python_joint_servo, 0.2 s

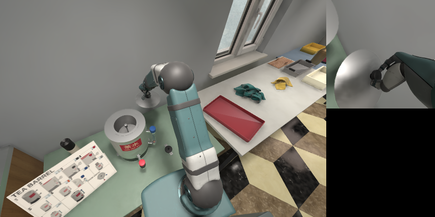R joints -3 38 94 7 -30, 713 29 354, 15 -30 -94, 89 45 0, 17, tips 19 24 124, 18 67 125, 6 45 62. Torso joints 832. Base. Camera 15 148 990, 63 -21 -75, -32 -95 0
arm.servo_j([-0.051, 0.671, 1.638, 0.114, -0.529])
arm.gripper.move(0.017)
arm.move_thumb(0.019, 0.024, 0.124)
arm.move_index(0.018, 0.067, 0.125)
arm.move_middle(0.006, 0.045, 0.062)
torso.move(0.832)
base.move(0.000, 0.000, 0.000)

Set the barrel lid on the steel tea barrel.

arm.servo_j([-0.100, 0.575, 1.690, 0.158, -0.531])
arm.gripper.move(0.002)
arm.move_thumb(0.020, 0.057, 0.112)
arm.move_index(0.020, 0.036, 0.112)
